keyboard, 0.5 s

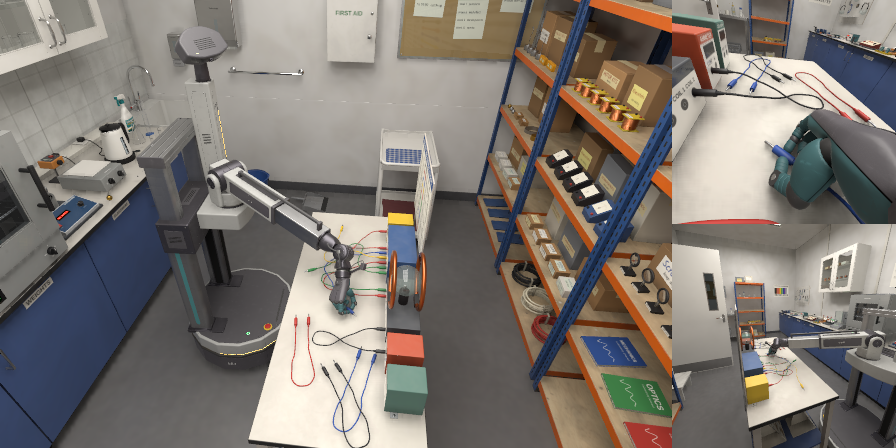R 63 1156 1009, 40 88 -25, -57 3 -82, 0, tips 19 36 103, 19 60 103, 7 32 77, -8 29 71, -17 30 61. Base. Camera 1152, 0 59 81, 100 -1 0

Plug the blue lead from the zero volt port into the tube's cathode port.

> r2 e4 thumb 0 -4 1 index 0 5 1
